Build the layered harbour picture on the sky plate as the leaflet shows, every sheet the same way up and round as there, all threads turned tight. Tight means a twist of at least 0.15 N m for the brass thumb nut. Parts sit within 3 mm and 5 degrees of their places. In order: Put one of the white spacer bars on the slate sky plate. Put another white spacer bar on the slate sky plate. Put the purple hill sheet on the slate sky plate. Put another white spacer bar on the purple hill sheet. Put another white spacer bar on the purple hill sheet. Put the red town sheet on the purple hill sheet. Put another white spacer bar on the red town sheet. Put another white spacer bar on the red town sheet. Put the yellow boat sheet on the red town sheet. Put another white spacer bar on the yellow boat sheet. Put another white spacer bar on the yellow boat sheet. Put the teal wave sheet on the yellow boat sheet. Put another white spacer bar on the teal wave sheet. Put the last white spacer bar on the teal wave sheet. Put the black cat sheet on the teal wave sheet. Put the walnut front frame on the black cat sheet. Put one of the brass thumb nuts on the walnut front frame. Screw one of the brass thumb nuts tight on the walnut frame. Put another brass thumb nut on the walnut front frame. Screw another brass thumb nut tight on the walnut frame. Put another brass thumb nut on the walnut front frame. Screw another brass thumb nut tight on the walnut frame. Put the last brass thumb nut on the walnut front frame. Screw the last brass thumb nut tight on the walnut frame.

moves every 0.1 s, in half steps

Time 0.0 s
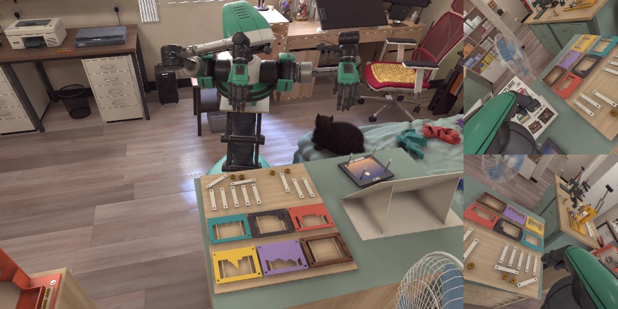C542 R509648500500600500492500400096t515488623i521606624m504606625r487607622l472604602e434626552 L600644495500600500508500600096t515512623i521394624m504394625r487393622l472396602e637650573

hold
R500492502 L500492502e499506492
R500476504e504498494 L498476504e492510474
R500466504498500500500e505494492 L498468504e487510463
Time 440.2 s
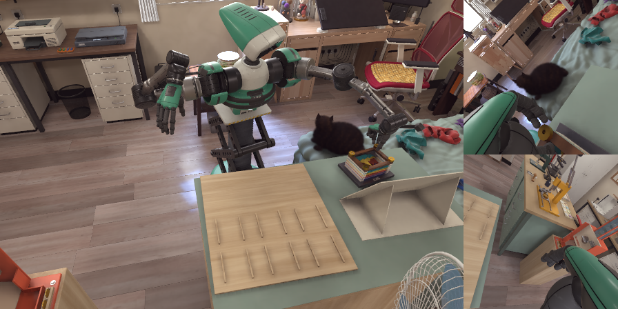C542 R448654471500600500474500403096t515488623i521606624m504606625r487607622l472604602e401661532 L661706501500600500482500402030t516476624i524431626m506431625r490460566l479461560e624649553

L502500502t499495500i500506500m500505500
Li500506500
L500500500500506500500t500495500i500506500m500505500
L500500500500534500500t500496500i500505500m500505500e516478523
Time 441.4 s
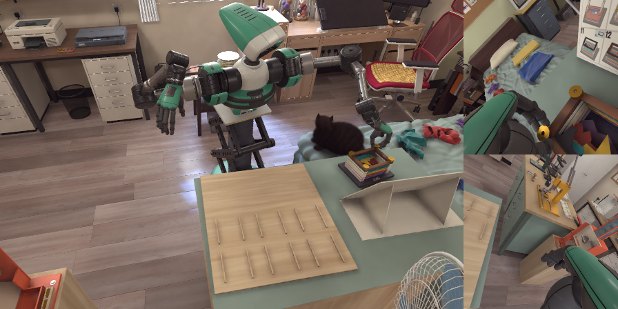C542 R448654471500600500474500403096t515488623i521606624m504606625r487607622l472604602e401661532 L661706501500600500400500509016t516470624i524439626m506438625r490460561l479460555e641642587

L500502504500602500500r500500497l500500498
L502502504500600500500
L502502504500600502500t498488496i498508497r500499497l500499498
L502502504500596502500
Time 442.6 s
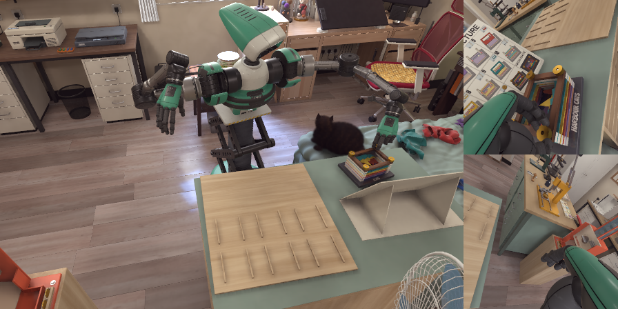C542 R448654471500600500474500403096t515488623i521606624m504606625r487607622l472604602e401662532 L661706502502600500549499587016t515469624i524438625m506437625r490458556l478458551e644655595

L504500500500612504500
L504500498502602502500
L500500498502572500500
L500500500502534502500
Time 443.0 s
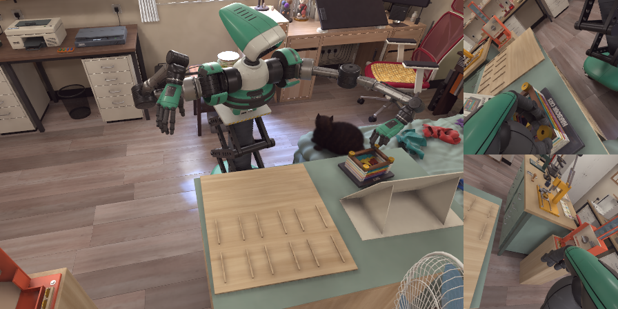C542 R448654471500600500474500403096t515488623i521606624m504606625r487607622l472604602e401661532 L662706502501600499596499529016t516469624i524438626m506436625r490458556l478458551e637657570

L500500500
hold
Lt498490497i499508498r500499500
L500500500502500500500t499495499i499504499m500503499
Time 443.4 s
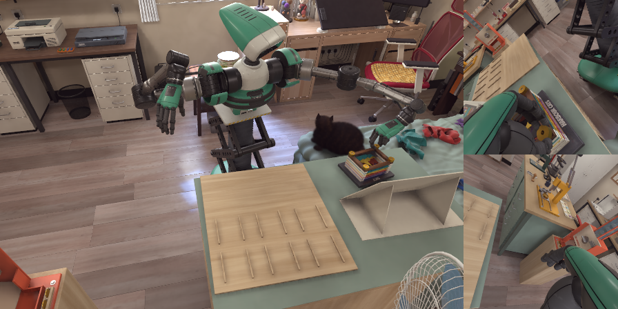C542 R448654471500600500474500403096t515488623i521606624m504606625r487607622l472604602e401661532 L662706502500600499598500521016t515469624i524438626m506436625r490458556l478458551e636657567

Lt501500500i500499500m500499500r500501500
L500498498500478500500t500501500r500501500e516490529
L500498500500446502500t500502500i500498500m500498500
L498498502500418502500t499502500i500498500m500498500
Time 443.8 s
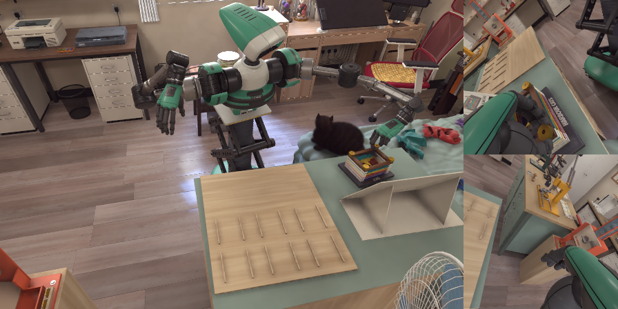C542 R448654471500600500474500403096t515488623i521606624m504606625r487607622l472604602e401661532 L662706501501600500593499537020t516470624i524435626m506435625r490458556l478458551e639656574

L498498504500398502500t500503500i500497500m500497500
L498498502498388502500t500503500i500497500m500497500e523490631
L498498500498388502500m500498500
L496498500498394502500i499498500r500500502l500501501
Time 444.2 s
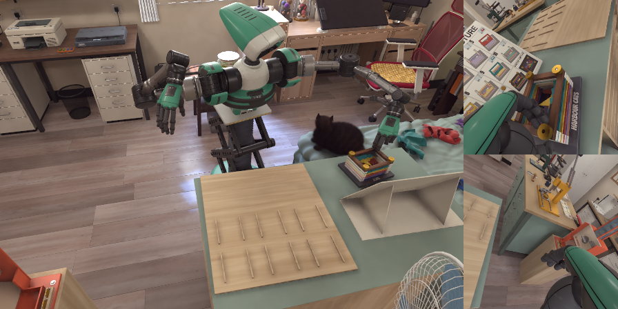C542 R448654471500600500474500403096t515488623i521606624m504606625r487607622l472604602e401661532 L662706502501600501543498590027t516474624i524432626m506431625r490458556l478458551e644654599

L496498500498400502500t500501500r500500504l500502504
L498500500496404500500r500501503l501503504
L498500498498408500500t500501500r500501506l501501505
L498500498498410500500
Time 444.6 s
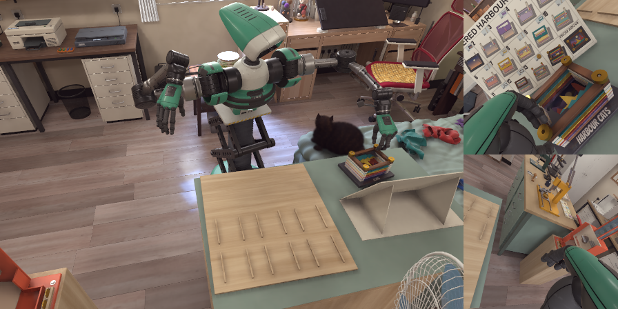C542 R448654471500600500474500403096t515488623i521606624m504606625r487607622l472604602e401661532 L661706502500600500476500597028t515474624i523431626m506431625r490459560l478461555e644654609

L500498498500404500500m501500500r500500504l500500503
L500500500500398500500r500500502e501478460
L502500498500392500500r500500502l500500502
L502498498502388498500
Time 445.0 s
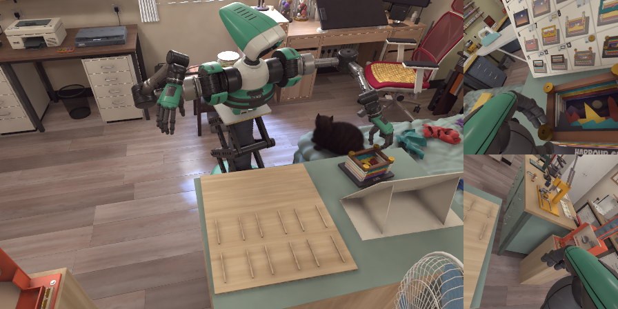C542 R448654471500600500474500403096t515488623i521606624m504606625r487607622l472604602e401661532 L661706502499600499419500558029t515475624i523431626m507431625r490460565l478461558e644651602

L500500498502384498500l501500501e489478401
L500500498502384500500
L500498498502384500500e472486390
L498496498502386500500
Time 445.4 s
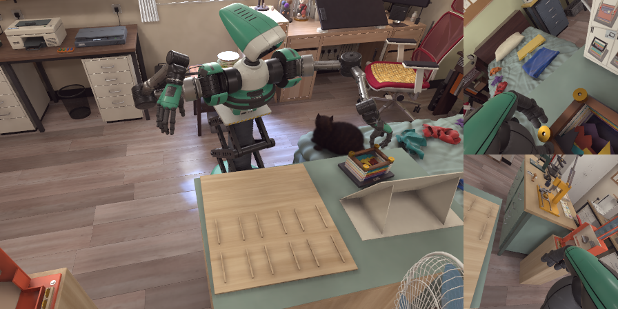C542 R448654471500600500474500403096t515488623i521606624m504606625r487607622l472604602e401662532 L661706501500600498402500480029t515475624i523431626m507431625r490460566l479461559e640648582

L498498500504386502500
L498504502502386502500e453504399
L498504500502388502500e445498406
L498500500502394502500e442504412
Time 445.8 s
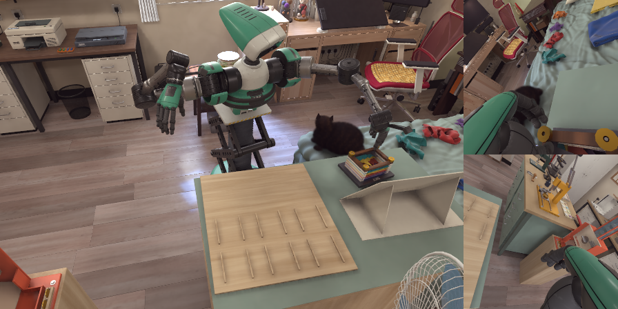C542 R448654471500600500474500403096t515488623i521606624m504606625r487607622l472604602e401661532 L661706501500600499439500421029t515475624i523431626m507431625r490460566l479461559e631648562

L498502498500418502500e449510431
L500498498500458500500
hold
hold
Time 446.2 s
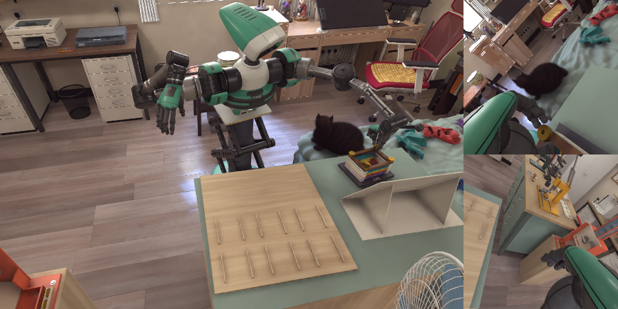C542 R448654471500600500474500403096t515488623i521606624m504606625r487607622l472604602e401661532 L661706501500600500483500402029t515475624i523431626m507431625r490460566l479461559e624649553

hold
L500500500500500500500t500496500i500507499m500505500
hold
Lt500496500i500506500m500505500
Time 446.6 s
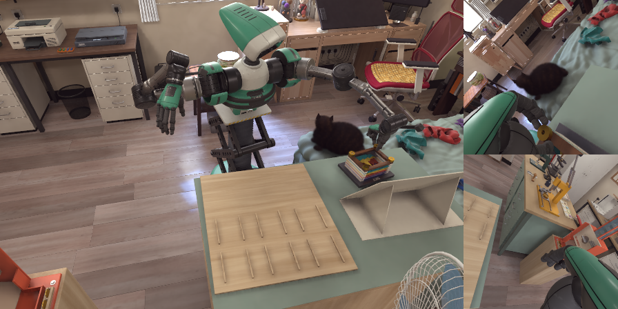C542 R448654471500600500474500403096t515488623i521606624m504606625r487607622l472604602e401661532 L661707501500600500482500402022t515472624i524435625m507435625r490460566l479461559e624649553

L500498502500506500500t500496500i500499500
L500498500500536500500i500499500m499500500
L500500500500570500500t500498499i500503499m500502499e532462548
L500500502500596500500t500494498i499506499m500505498r500500498l500500498
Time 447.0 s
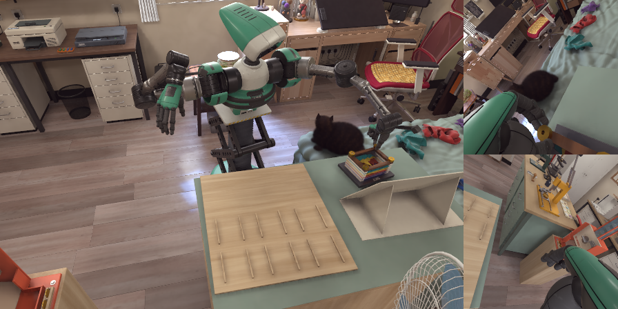C542 R448654471500600500474500403096t515488623i521606624m504606625r487607622l472604602e401661532 L661707501500600500458500409019t516470624i524436625m506435626r490460566l479461559e628645558

L500500504500610500500t500490497i499508498m500508497r500500497
L498500504500618500500t499489497l500500497e543470595
L498500504500618500500t499488497r500500497e544488605
L498500504502616500500r500500497l501499498
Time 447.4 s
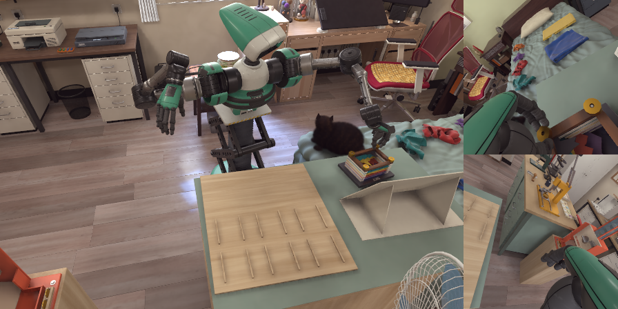C542 R448654471500600500474500403096t515488623i521606624m504606625r487607622l472604602e401662532 L661707501500600500405500469016t517470624i523439625m506438625r490460562l479461556e637640577

L500500504500612500500l501499498
L500502504500608500500t498489497r500500497l500499498
L500502504500604500500e523548597
L500502504500600500500r500499497l500500498
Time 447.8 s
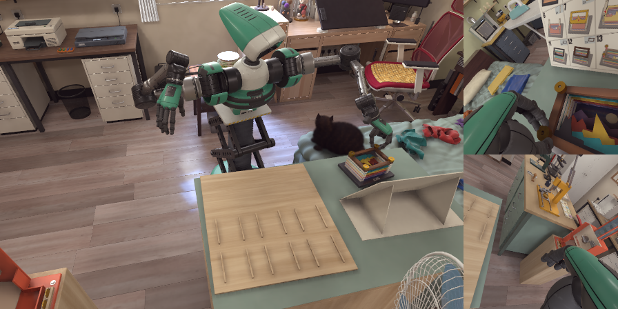C542 R448654471500600500474500403096t515488623i521606624m504606625r487607622l472604602e401661532 L661706501500600501411500545016t517469624i524438625m506437625r490460559l479459554e643646597

L502502506500598500500
L502502506500596502500t498490497l500499498
L502502504500592502500r499499498
L504502504498588502500e501510512
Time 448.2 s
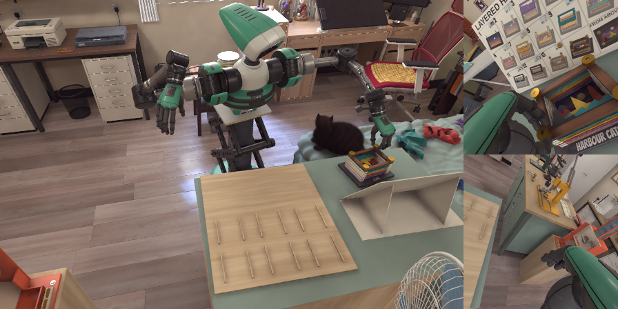C542 R448654471500600500474500403096t515488623i521606624m504606625r487607622l472604602e401661532 L661706501501600501460499592016t516468624i524438625m506436625r490459557l478459552e644652608

L504502504498588502500
L504500502500588502500
L504500502500594500500e503518456
L502500502500600502500
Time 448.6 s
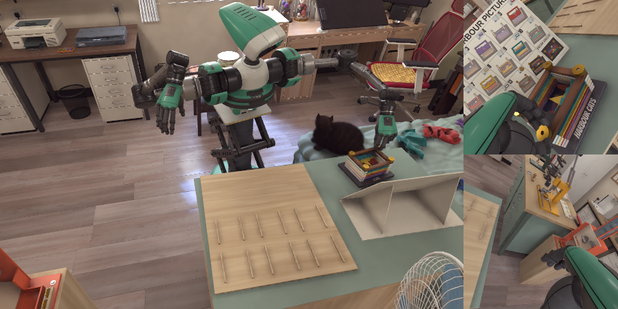C542 R447654471500600500474500403096t515488623i521606624m504606625r487607622l472604602e401661532 L661706502501600500523499597016t516468624i524438625m506436625r490458556l478458551e644653604

L502502502500610502500
L502500500502616502500
L502500500502612502500
L502500500502602502500
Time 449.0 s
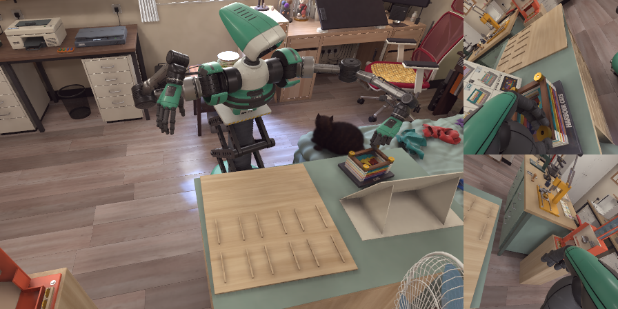C542 R448654471500600500474500403096t515488623i521606624m504606625r487607622l472604602e401661532 L661707502501600500586499551016t516468624i524438625m506436625r490458556l478458551e641656582

L500500500500572502500
L500500500502534502500
hold
hold
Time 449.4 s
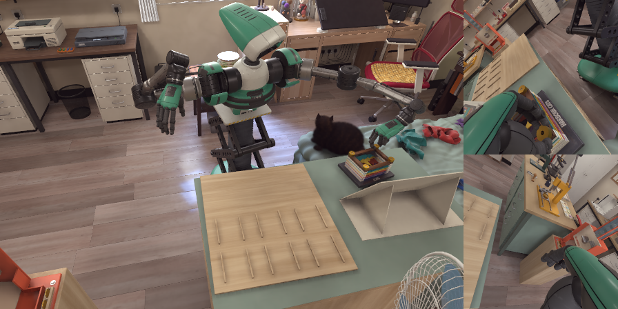C542 R448654471500600500474500403096t515488623i521606624m504606625r487607622l472604602e401661532 L662707502500600500598500521016t516469624i524438625m506436625r490458556l478458551e636657567

Lt498493498i499505499m500506498r500499500l500500499
L500500498500500500500t499496499i500502499m500503499
L500498498500496500500t501500500i500499500m500499500r500501500l500500501
L500498500500468500500t500501500r500501500l500500501e524490548
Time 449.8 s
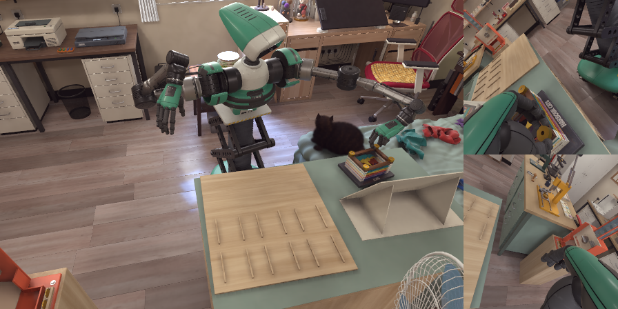C542 R448654471500600500474500403096t515488623i521606624m504606625r487607622l472604602e401661532 L661707502500600500598500522018t516470624i524438625m506436625r490458556l478458551e636657567

L500496500500436500500t500501500i500498500m500498500
L500496502500408500500t499502500i500498500m500498500
L500496502498392500500t500503500i500497500m500497500
L498498502498388502500i500497500m500497500e519494625
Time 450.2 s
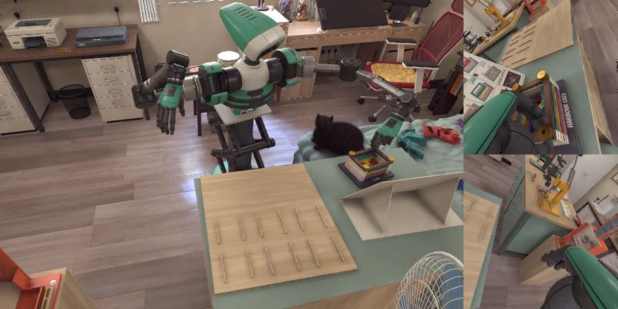C542 R448654471500600500474500403096t515488623i521606624m504606625r487607622l472604602e401661532 L662706502501600501569498572023t516472624i524434625m506433625r490459556l478458552e643656590

L498498502496390502500
L498500500498398500500t500501500i500498500r500501502l500500501
L498498500498404500500t500501500r500501506l501502505
L498500500498408500500t499502500r500500505l501501503
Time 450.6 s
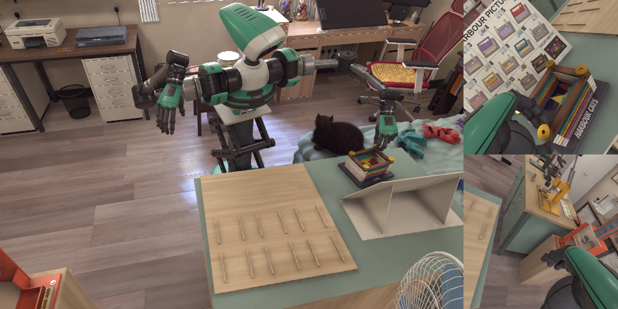C542 R448654471500600500474500403096t515488623i521606624m504606625r487607622l472604602e401661532 L661706502500600501502499600027t516474624i524432625m506431625r490459559l478459553e644655606

L498500500498408498500r500500503l501502505
L500500500498408498500r500500502l501501504e500488498
L500498498500402498500r500500502l501501503
L500498498500396500500r500500502l500500502
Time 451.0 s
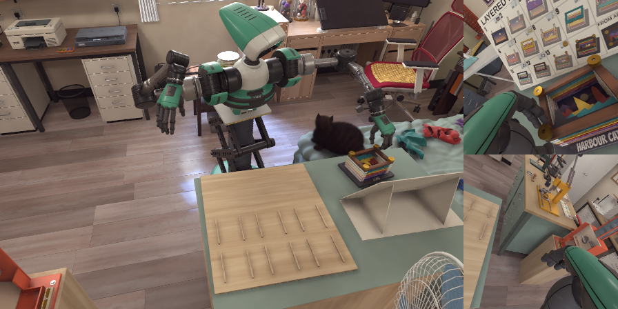C542 R448654471500600500474500403096t515488623i521606624m504606625r487607622l472604602e401661532 L661706502500600500440500580029t515475624i524431625m506431625r490459563l479461559e644653607

L500500498500390500500r500500502l500500501e499476428
L500498498500386498500r500500502
L500496498502386498500r500500502
L500498498502386500500
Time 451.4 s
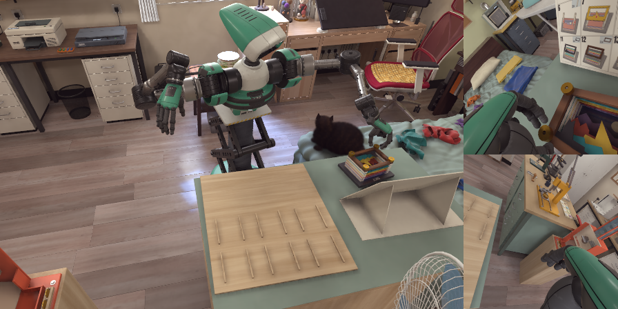C542 R448654471500600500474500403096t515488623i521606624m504606625r487607622l472604602e401662532 L661706501500600499401500513029t515475624i524431625m506431625r490460565l478461560e643649591

L500500500502386500500e470490392
L498500500504386500500
L498498498502386500500e456504397
L498504500502386502500e449500401
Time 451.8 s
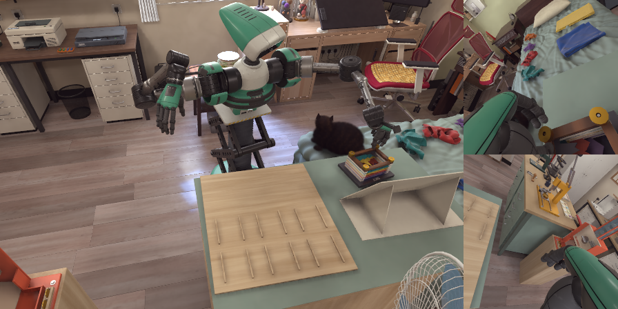C542 R448654471500600500474500403096t515488623i521606624m504606625r487607622l472604602e401661532 L661706501500600499423500437029t515475624i524431625m506431625r490460566l479461560e636648570

L498502500502390502500e443500408
L498502500502400502500e442508416
L498500498500434500500
L500498498500472500500
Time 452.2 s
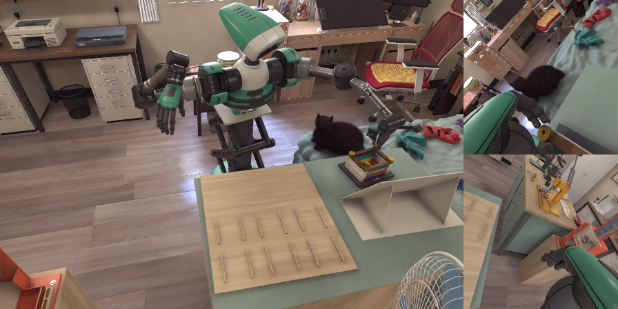C542 R448654471500600500474500403096t515488623i521606624m504606625r487607622l472604602e401661532 L661707501500600500480500402029t515475624i524431625m506431625r490460566l479461560e625649554

hold
L502500504500500500500
hold
Lt500499500i500501500m500502500
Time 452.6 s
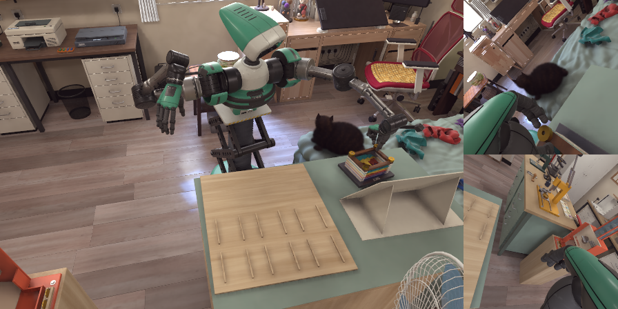C542 R448654471500600500474500403096t515488623i521606624m504606625r487607622l472604602e401661532 L661707501500600500482500402029t515475624i524431625m506431625r490460566l479461560e625650553

Lt500496500i500505500m500505500
Lm500505500
Lt500496500i500505500m500505500
L500498500500502500500t500496500i500505500m500505500
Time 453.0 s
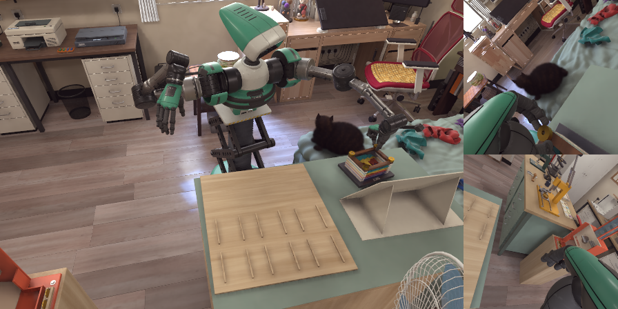C542 R448654471500600500474500403096t515488623i521606624m504606625r487607622l472604602e401661532 L661707501500600500482500402021t515472624i524436625m506436626r490460566l479461560e625650553

L500500500500528500500t500496500i500501500m500502500e511478519
L500500500500564500500t500499499i499502499m500502499
L500500502500592500500t500494499i499504499m500504498r500500499l500500499
L500500502500608500500t501490497i499506498m500506497r500500497l501500497
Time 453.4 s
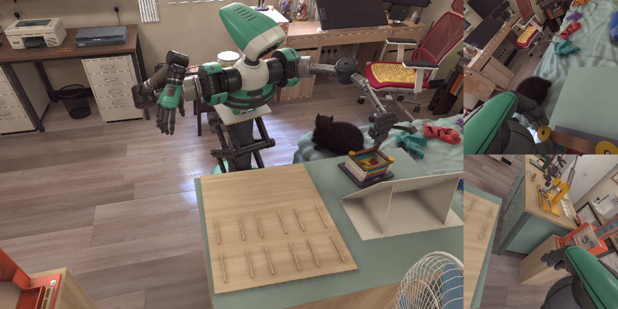C542 R447654471500600500474500403096t515488623i521606624m504606625r487607622l472604602e401661532 L661707501500600500446500416018t515471624i524437625m506437625r490460566l478461559e630644561

Re500500502 L500500502500616500500t501488497i499506498e543468591
L500500502500620500500t501487496i499507498m500507498r500500497l501499497
L500500502500616500500r500500497l501499497e542506607
L500500502500612500500
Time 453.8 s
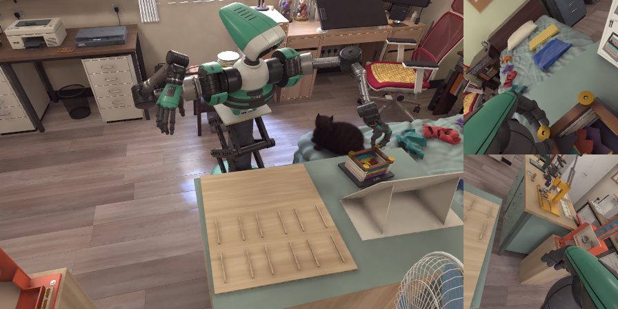C542 R447654471500600500474500403096t515488623i521606624m504606625r487607622l472604602e401661532 L661707501500600500401500485016t516470624i524438625m507439625r490460562l479460556e639641581

L500500502500608500500t499488497r500500497l500500498
L500502502500604500500
L500502502500600500500r500499497l500500498
L500502502500600500500e505528568
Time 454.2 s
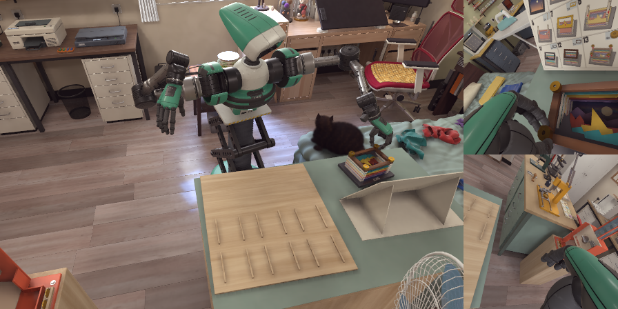C542 R448654471500600500474500403096t515488623i521606624m504606625r487607622l472604602e401661532 L661707501500600500418500557016t516469624i524438625m507438626r490459559l479460553e643647600

L500502504500596502500
L500502504500592502500r500499498l500499499
L500502502500590502500
L500502502500588502500
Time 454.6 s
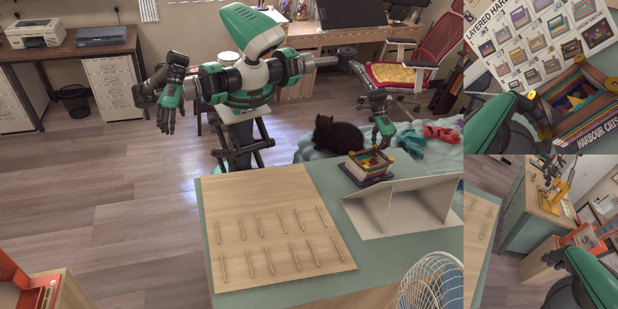C542 R448654471500600500474500403096t515488623i521606624m504606625r487607622l472604602e401661532 L661707501501600501472500596016t515469624i524437625m507438626r490458556l478459552e643651608

L500502502500588502500r499499499l500499499
L500502502500592502500e503516460
L500500502502596504500e502524440
L500502502502604504500
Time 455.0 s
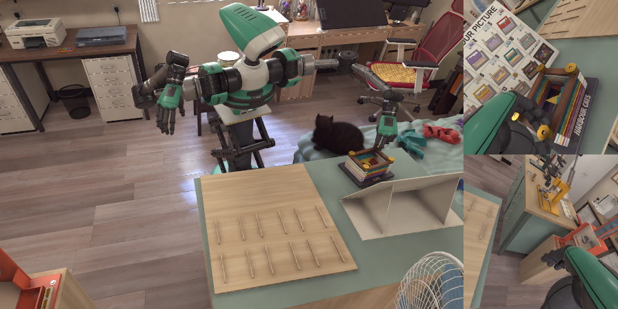C542 R448654471500600500474500403096t515488623i521606624m504606625r487607622l472604602e401661532 L662707501502600500536499593016t515469624i524437626m507438626r490457556l478458551e644654601

L500502502502612504500
L498500502500612502500
L500500502502606502500
L500500502502584502500
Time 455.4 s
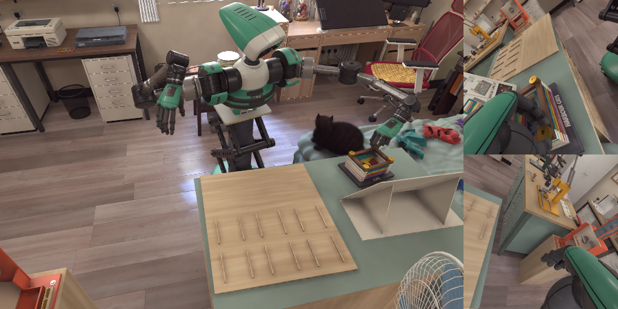C542 R448654471500600500474500403096t515488623i521606624m504606625r487607622l472604602e401661532 L662707501501600499591500540016t515469624i524437626m507437626r490457556l478458551e640657576

L498500502502546500500
hold
hold
hold
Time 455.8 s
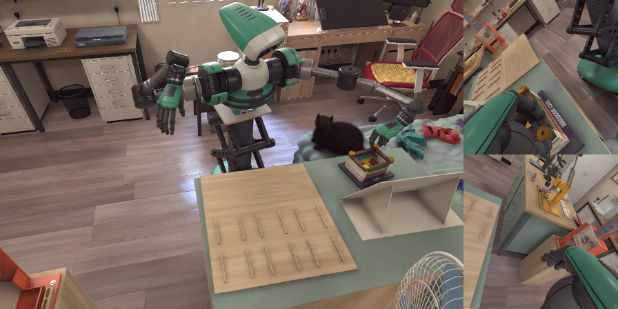C542 R448654471500600500474500403096t515488623i521606624m504606625r487607622l472604602e401661532 L661707502500600500598500521016t514469624i524438625m507438626r490457556l478458551e636657567

L500498502500500500500
hold
hold
hold
L500500500t501492498i499504499m500505498
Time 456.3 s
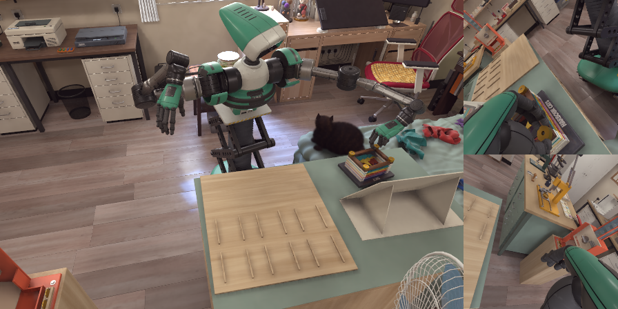C542 R448654471500600500474500403096t515488623i521606624m504606625r487607622l472604602e401661532 L661707502500600500598500520016t514469624i524438625m507438626r490457556l478458551e636657567

L500500500500494500500t500498500i500501500m500502500
L500496500500466500500t500501500i500499500m500499500
L500494502500434500500t500501500i500499500m500498500
L500496502500408500500t500501500i500498500m500498500
